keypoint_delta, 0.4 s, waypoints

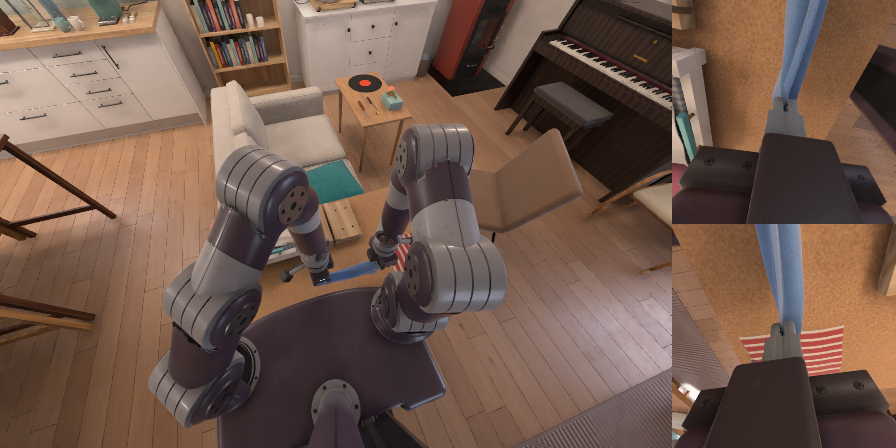R 143 729 291, 3 100 0, -34 1 94, 3. L -55 712 238, -1 100 -1, 34 -1 -94, 4. Base. Camera 874, 0 85 52, 100 0 0

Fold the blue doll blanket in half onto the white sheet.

R455442503496501502500501493 L467458498500499494498500503 B500500500
